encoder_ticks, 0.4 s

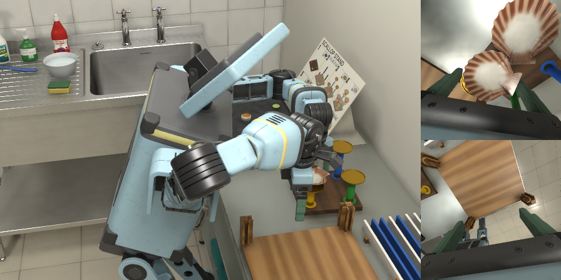R joints 12 134 32 124 136 -80 46, 333 -274 1190, 0 0 -100, 0 -100 0, 110. L joints 104 28 -78 109 90 -95 26, 431 71 1016, -1 -10 -99, 82 57 -7, 110. Torso joints 458. Base. Camera 154 -1362 2092, -3 83 -55, 100 2 -1
2186,3576,2407,3463,3600,1143,2569,110,3232,2372,1162,3291,3068,971,2340,110,458,0,0,2048

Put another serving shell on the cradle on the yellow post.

2186,3576,2407,3463,3600,1143,2569,110,3224,2371,1156,3290,3058,977,2338,110,458,0,0,2048
